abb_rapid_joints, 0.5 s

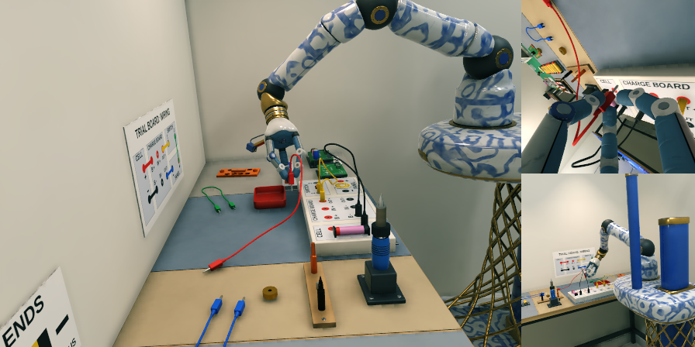R joints -15 60 -28 77 70 81 107, 589 160 930, -12 70 -70, -84 -44 -30, 14, tips 0 -13 150, 17 10 147, -10 8 149. Torso joints 588. Base. Camera 617 1077 1234, 4 -95 -31, -100 -2 -8
MoveAbsJ [-15.1,60.0,-28.0,77.5,70.2,80.7,107.0], vmax, fine, tool0;
g_MoveTo 14.2;
Set_thumb [0.0,-12.8,149.7];
Set_index [17.2,10.0,146.7];
Set_middle [-9.7,8.1,148.9];
Set_torso [588.3];
Set_base [0.0,0.0,0.0];

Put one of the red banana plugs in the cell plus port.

MoveAbsJ [-22.3,54.7,-26.5,93.4,73.7,72.8,100.4], vmax, fine, tool0;
g_MoveTo 0.3;
Set_thumb [0.0,-5.5,146.7];
Set_index [17.2,9.9,146.9];
Set_middle [-1.9,-2.3,143.7];
Set_torso [586.7];
Set_base [0.0,0.1,0.0];
